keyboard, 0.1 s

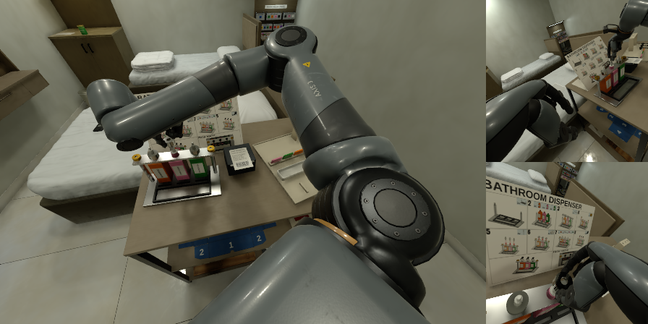R -243 351 414, -15 98 8, 53 1 85, 15, tips 17 25 123, 25 68 124, 6 45 64, -14 43 57. L -628 262 149, 34 94 6, -15 12 -98, 12, tips 17 -26 124, 25 -67 125, 6 -44 75, -13 -40 66. Base. Head -38 48. Camera 566, 0 74 67, 100 0 0

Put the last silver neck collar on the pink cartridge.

R> f9 x15
